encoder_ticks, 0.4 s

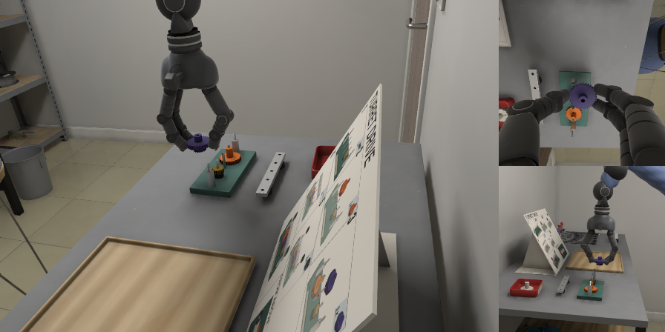R joints 127 22 -117 110 -68 28 16, 695 -41 938, -1 -1 -100, -93 36 0, 39, tips 0 -31 177, 15 29 178, -15 30 178. Torso joints 504. Base. Camera 796 -805 1282, -1 88 -48, 100 -4 -8
3493,2298,716,3300,1278,2366,2234,39,0,-31,177,15,29,178,-15,30,178,504,0,0,2048

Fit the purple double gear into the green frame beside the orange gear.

3470,2232,722,3210,1278,2378,2213,24,0,-22,174,15,22,176,-15,22,176,504,0,0,2048
